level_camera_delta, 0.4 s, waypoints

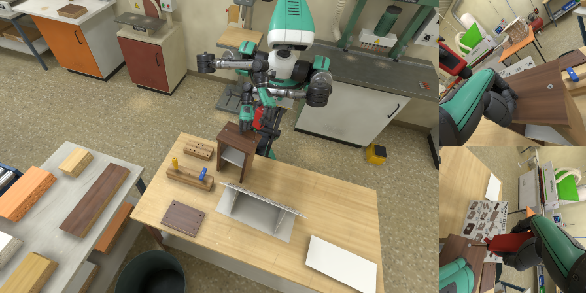R 204 712 699, -31 91 -28, 66 0 -75, 38, tips 15 19 124, 21 72 126, 4 72 125, -12 68 121, -28 69 109. L 139 875 761, -5 94 -33, 7 33 94, 0, tips 21 -44 80, 16 -52 126, 6 -44 75, -10 -40 66, -22 -39 60. Base. Camera 1209, 2 80 60, 100 -3 0

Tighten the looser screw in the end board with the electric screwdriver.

R497505496500500500486t500513498i500493499m500497499r500499500l500501500 L501521499504500497500t501500500i500503499m500500500r500500500l500500500 B500500500
